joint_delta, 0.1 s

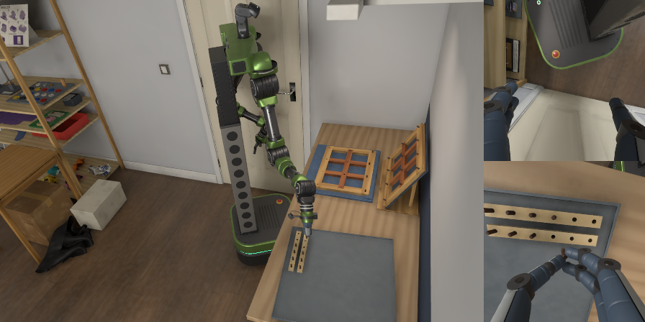R joints 81 13 91 -15 -67 -157, 140 -743 876, 0 1 -100, 22 98 1, 0, tips 0 -7 145, 12 10 147, -12 3 145. L joints -24 -41 103 1 -98 1, 89 215 685, 7 -3 -100, -92 39 -7, 126, tips 0 75 145, 12 -74 147, -12 -74 147. Torso joints 670. Base. Camera -142 -1860 2205, 2 80 -60, 98 -13 -13

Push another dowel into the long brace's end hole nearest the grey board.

R439448581487459511500t500507498i500492497m500499499
